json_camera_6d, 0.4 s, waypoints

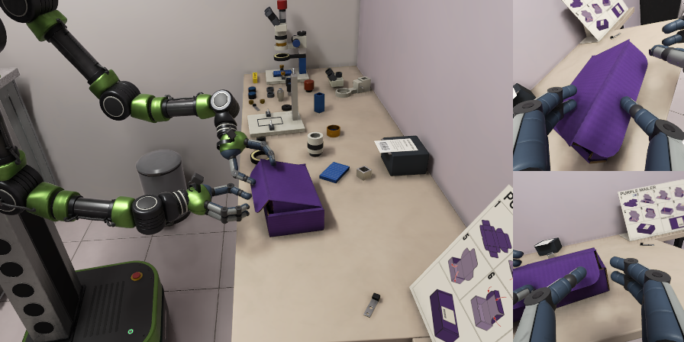R -31 81 1034, 99 8 -7, -11 61 -79, 34, tips 0 -26 145, 12 25 147, -12 25 146. L 14 -2 1149, 71 65 -29, -70 70 -13, 62, tips 0 40 145, 12 -39 146, -12 -39 147. Base. Camera 1482, -8 -84 -53
{"right": {"position": [-0.031, 0.081, 1.034], "rotation": [0.020, -0.789, -0.615, -0.106, 0.610, -0.786], "gripper": 0.034, "thumb": [0.000, -0.026, 0.145], "index": [0.012, 0.025, 0.147], "middle": [-0.012, 0.025, 0.146]}, "left": {"position": [0.014, -0.002, 1.149], "rotation": [-0.116, -0.298, -0.947, -0.699, 0.702, -0.135], "gripper": 0.062, "thumb": [0.000, 0.040, 0.145], "index": [0.012, -0.039, 0.146], "middle": [-0.012, -0.039, 0.147]}, "base": [0.000, 0.000, 0.000]}

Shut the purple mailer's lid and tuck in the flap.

{"right": {"position": [-0.031, 0.081, 1.034], "rotation": [0.020, -0.789, -0.614, -0.106, 0.609, -0.786], "gripper": 0.034, "thumb": [0.000, -0.026, 0.145], "index": [0.012, 0.024, 0.146], "middle": [-0.012, 0.024, 0.146]}, "left": {"position": [0.027, -0.045, 1.123], "rotation": [0.054, -0.314, -0.948, -0.790, 0.567, -0.233], "gripper": 0.061, "thumb": [0.000, 0.040, 0.146], "index": [0.012, -0.038, 0.147], "middle": [-0.012, -0.039, 0.146]}, "base": [0.000, 0.000, 0.000]}
